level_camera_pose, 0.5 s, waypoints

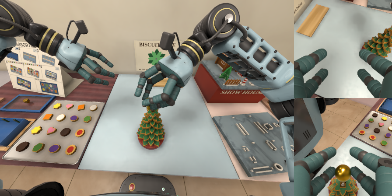R 0 190 173, -68 60 -42, -53 0 85, 20, tips 19 -18 131, 19 18 131, -19 19 131, -19 -19 131. L -140 194 300, 66 72 20, 30 0 -96, 48, tips 19 32 131, 19 -33 131, -19 -33 131, -19 33 131. Base. Head 3 47. Camera 458, 0 73 68, 100 0 0
R500547293432560458447500585020t500500500i500500500m500500500r500500500 L465548325566572520530500404048t500500500i500500500m500500500r500500500 B500500500 E500500

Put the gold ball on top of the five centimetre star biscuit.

R500548293432560458447500585020i500501500m500487496r500513496 L465549325566572521530500405049 E501500
